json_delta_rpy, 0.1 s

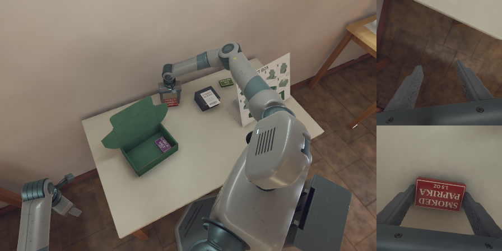R 648 -430 14, 0 0 -100, 74 67 0, 89. L 623 335 160, 0 0 -100, -100 0 0, 64. Base. Camera 147 269 1149, 24 -46 -85, -85 -52 4

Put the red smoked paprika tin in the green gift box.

{"right": {"position": {"x": 0.1, "y": -0.9, "z": 2.0}, "grip": 0.59}}
